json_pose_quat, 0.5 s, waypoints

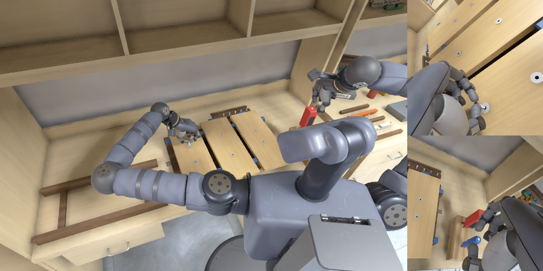R 360 -81 1135, 0 0 -100, 100 0 0, 10, tips 18 29 106, 18 65 108, 6 43 74, -10 40 66, -22 39 59. L 413 359 857, 0 0 -100, -41 91 0, 0, tips 18 -35 107, 19 -54 109, 7 -44 68, -10 -41 61, -21 -40 55. Base. Camera -271 243 1624, 69 5 -72, 8 -100 1
{"right": {"position": [0.360, -0.081, 1.135], "rotation": [0.000, -0.707, -0.707, -0.002], "gripper": 0.010, "thumb": [0.018, 0.029, 0.106], "index": [0.018, 0.065, 0.108], "middle": [0.006, 0.043, 0.074], "ring": [-0.010, 0.040, 0.066], "little": [-0.022, 0.039, 0.059]}, "left": {"position": [0.413, 0.359, 0.857], "rotation": [0.000, -0.208, 0.978, -0.001], "gripper": 0.000, "thumb": [0.018, -0.035, 0.107], "index": [0.019, -0.054, 0.109], "middle": [0.007, -0.044, 0.068], "ring": [-0.010, -0.041, 0.061], "little": [-0.021, -0.040, 0.055]}, "base": [0.000, 0.000, 0.000]}

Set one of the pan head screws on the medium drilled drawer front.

{"right": {"thumb": [0.017, 0.029, 0.106], "little": [-0.021, 0.039, 0.058]}, "left": {"position": [0.413, 0.359, 0.851], "rotation": [0.001, -0.209, 0.978, 0.001], "thumb": [0.017, -0.037, 0.106], "index": [0.020, -0.051, 0.107], "middle": [0.007, -0.044, 0.069]}, "base": [0.000, 0.000, 0.001]}
